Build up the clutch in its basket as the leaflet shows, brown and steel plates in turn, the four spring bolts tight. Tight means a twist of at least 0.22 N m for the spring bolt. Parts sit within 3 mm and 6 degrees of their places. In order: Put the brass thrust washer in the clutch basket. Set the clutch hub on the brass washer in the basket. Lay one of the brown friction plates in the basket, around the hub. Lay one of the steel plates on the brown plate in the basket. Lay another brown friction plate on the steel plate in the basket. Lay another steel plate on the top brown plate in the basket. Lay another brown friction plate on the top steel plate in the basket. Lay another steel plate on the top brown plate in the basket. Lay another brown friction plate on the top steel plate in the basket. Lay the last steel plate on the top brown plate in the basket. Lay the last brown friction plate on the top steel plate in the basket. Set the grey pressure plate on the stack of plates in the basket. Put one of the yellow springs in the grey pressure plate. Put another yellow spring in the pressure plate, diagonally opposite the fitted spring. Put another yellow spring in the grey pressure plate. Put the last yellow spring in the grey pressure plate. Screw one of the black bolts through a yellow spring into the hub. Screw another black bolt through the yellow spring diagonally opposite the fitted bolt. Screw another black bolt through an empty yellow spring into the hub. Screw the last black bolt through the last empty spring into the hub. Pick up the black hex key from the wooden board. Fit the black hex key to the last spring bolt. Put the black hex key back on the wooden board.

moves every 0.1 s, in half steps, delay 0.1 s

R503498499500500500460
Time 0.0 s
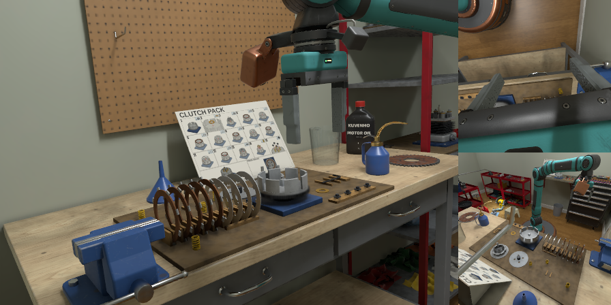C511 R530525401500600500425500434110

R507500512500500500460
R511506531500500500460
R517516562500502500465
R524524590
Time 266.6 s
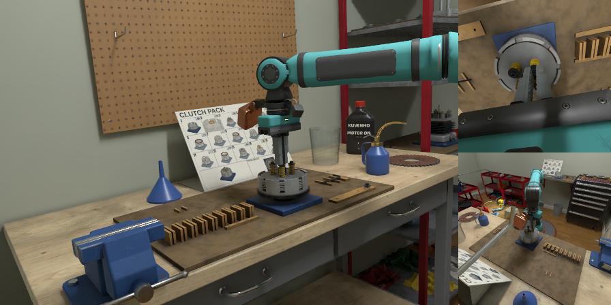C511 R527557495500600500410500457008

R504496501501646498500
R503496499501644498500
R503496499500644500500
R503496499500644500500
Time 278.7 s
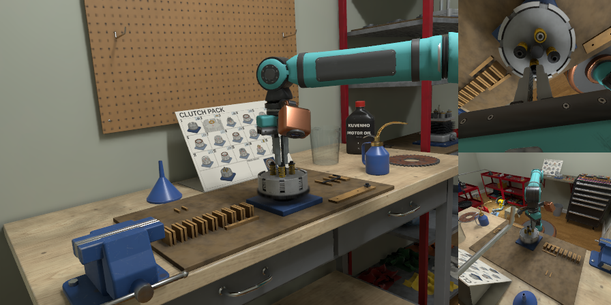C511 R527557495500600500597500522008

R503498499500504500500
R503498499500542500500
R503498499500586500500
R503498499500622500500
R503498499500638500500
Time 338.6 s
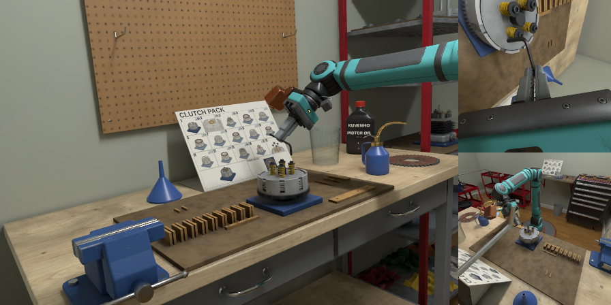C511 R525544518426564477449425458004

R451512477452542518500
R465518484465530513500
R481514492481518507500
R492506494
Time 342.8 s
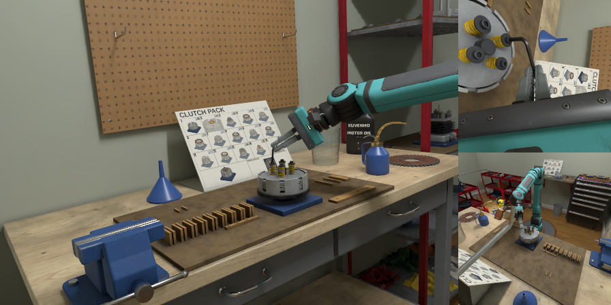C511 R523550516414549515451413509004

R498488499500492500500
R500486500
R500484500
R501484498
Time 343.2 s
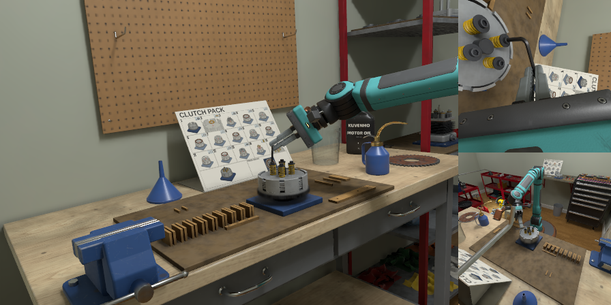C511 R523548516414550511451413507005

hold
hold
hold
R501496498
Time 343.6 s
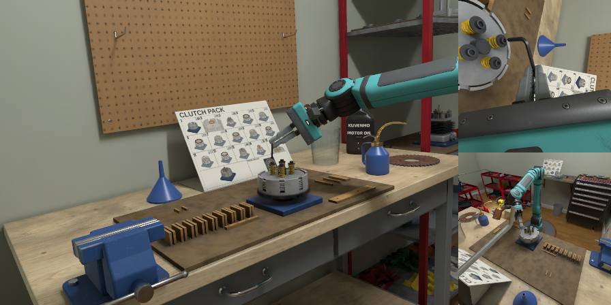C511 R523547516414550511451413507005

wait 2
R509496497500490500500
R519496493500476500500
R533496491500462500500
R542496487499452502500
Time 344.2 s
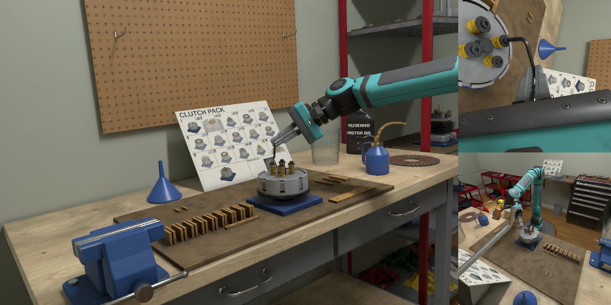C511 R524547515414550505450413503005

R540496486499452502500
R534496489499460502500
R522496493500476500500
hold
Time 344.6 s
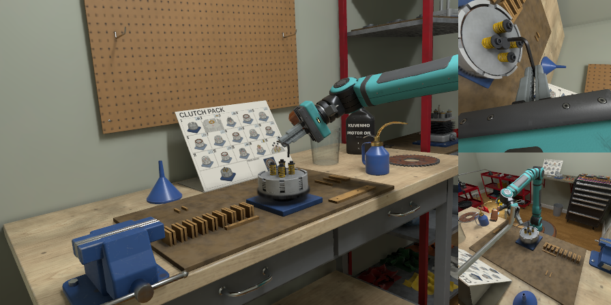C511 R530547514415550483451413491005

hold
hold
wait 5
R501502498507502493500
R502506497513506487500
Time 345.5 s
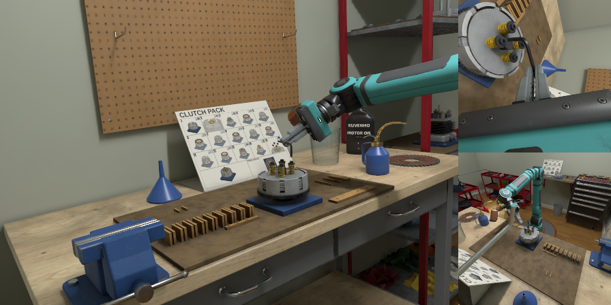C511 R531546513415550481451413489005

R502508497513506487500
R502508497
R501508498
R501508498
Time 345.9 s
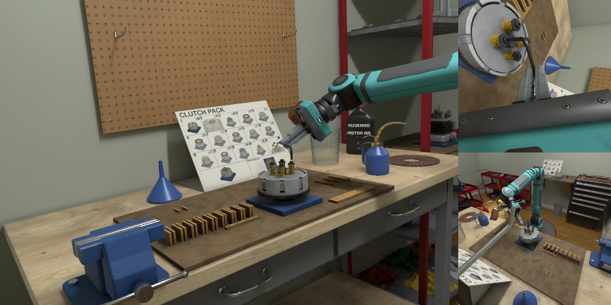C511 R531548513418556487446417485005

R506504499500506500500
R507502500500514500500
R512500501500520500500
R513500502500524500500
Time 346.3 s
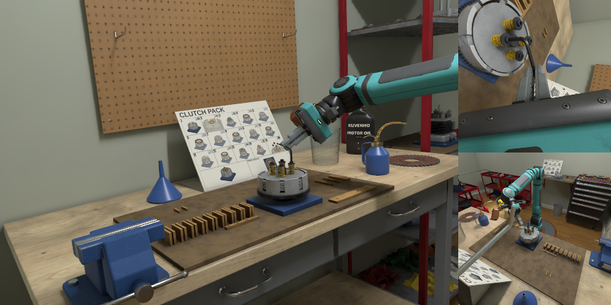C511 R531549513418556491445417489005

R514500500500524500500
R513498499500522500500
R513498499500522500500
R516498498500524500500
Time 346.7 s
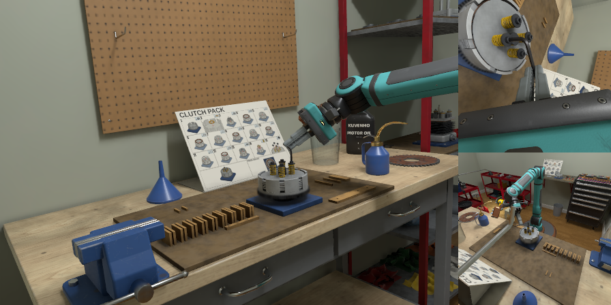C511 R533549514417556501444417495004

R517498499500526500500
R520498499500528500500
R521498497499530502500
R522496496499530502500
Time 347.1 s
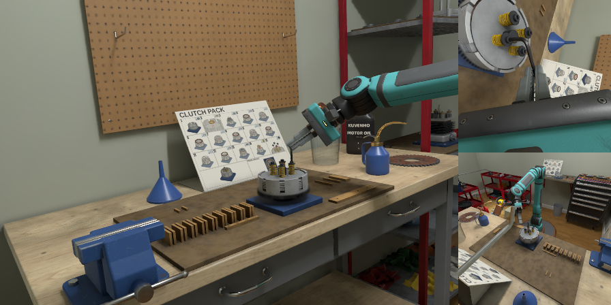C511 R535550514418555514445417504004

R521496494500526500500
R518496495500522500500
hold
hold
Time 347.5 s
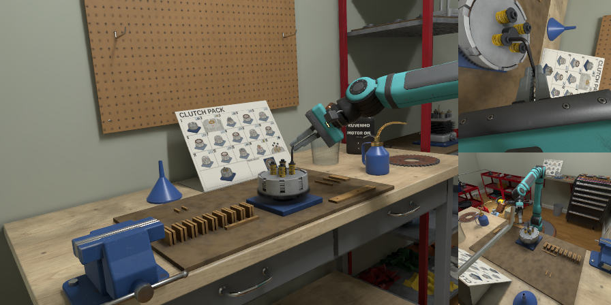C511 R537550513420554526447416512004

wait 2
R507496497
hold
R504496498
R498496499501494496500
R494496498499490494500
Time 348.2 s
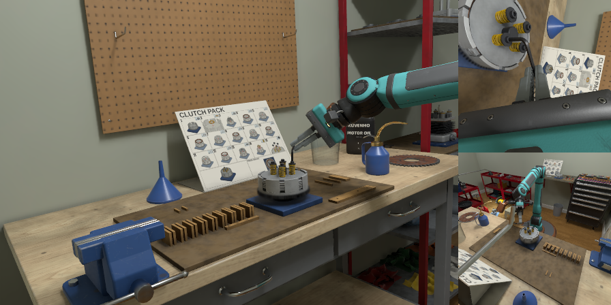C511 R538550513421554527447416512004

R490496501499486494500
R493494500499488497500
R494492501501488498500
R498490499500490500500
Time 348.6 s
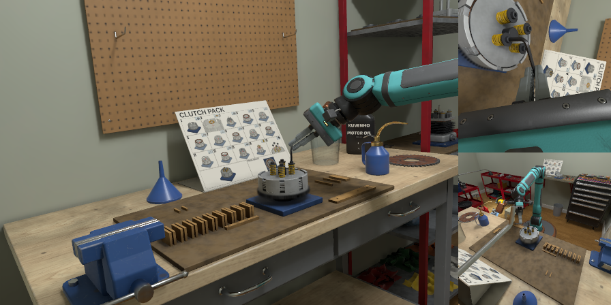C511 R536549514421557522444418509004

R498488499
R500486500
R500484500
R501486498
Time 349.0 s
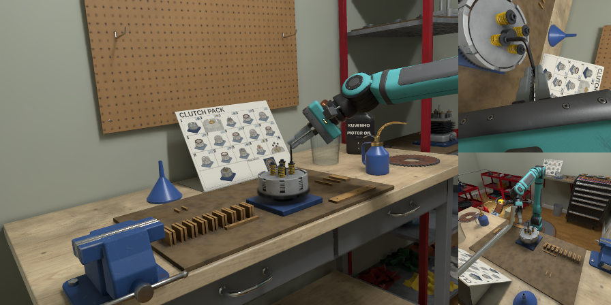C511 R536548514420557519443418507005

hold
hold
R503496499
hold
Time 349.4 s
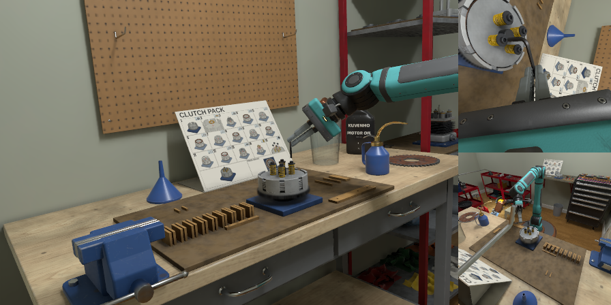C511 R536546514420557519443418507005

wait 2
R488496492500488500500
R474498485500476500500
R453498476499458502500
R442498471499446502500
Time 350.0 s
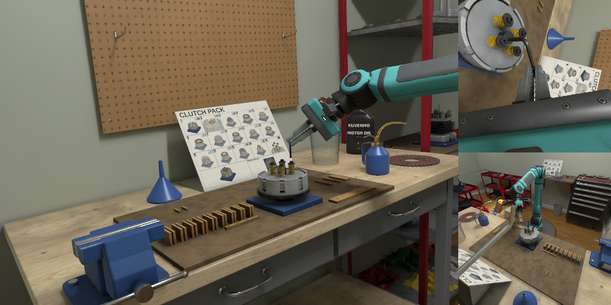C511 R534546513419557515443418504005

R445498471499448502500
R456496476498458503500
R475496483498474503500
R489496491499486502500
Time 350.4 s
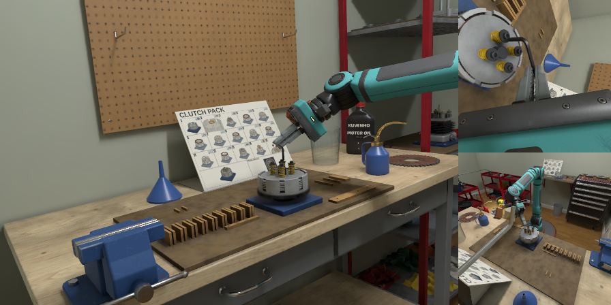C511 R524547508418557490445418487005

R498496496
hold
hold
hold
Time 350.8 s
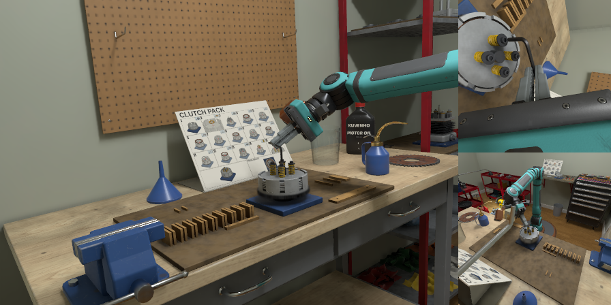C511 R523546508418556486445417485005

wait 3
R501502498500502500500
R501506498500504500500
R501508498
R503508499
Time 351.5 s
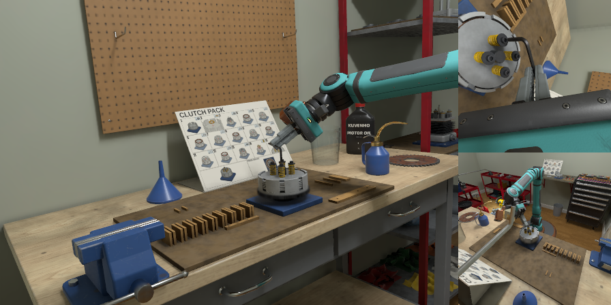C511 R523547508418556488445417486005

R503508499
R503508499500502500500
R506506499500506500500
R507504500500512500500
